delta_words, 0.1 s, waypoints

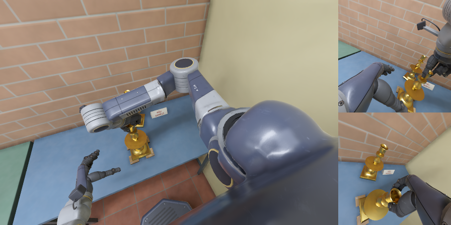R -174 509 338, 0 100 0, 40 1 92, 27, tips 14 26 124, 24 69 125, 6 67 124, -10 43 56, -22 42 51. L -244 521 183, 43 55 72, 84 6 -54, 96, tips 15 12 123, 21 -106 124, 4 -106 125, -13 -107 122, -28 -104 102. Base. Camera 762, 0 77 64, 100 0 0

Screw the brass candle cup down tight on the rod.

R left 3 up 1 away 1 cw 15 close 14t505517495i499492498m500494498r500499500l500500500 L right 0 tipaway 0 B500500500
